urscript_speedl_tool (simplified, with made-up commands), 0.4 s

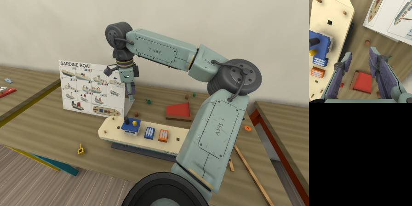R -111 338 405, -1 100 -1, -19 1 98, 40. Base. Head 12 44. Camera 1334, 0 70 72, 100 0 0

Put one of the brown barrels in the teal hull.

speedl(in_tool([-0.017, 0.071, 0.222, 0.00, -0.01, 0.18]), a=5)
rq_move(164)
set_base([0.000, 0.000, 0.000])
set_head([0.00, 0.00])
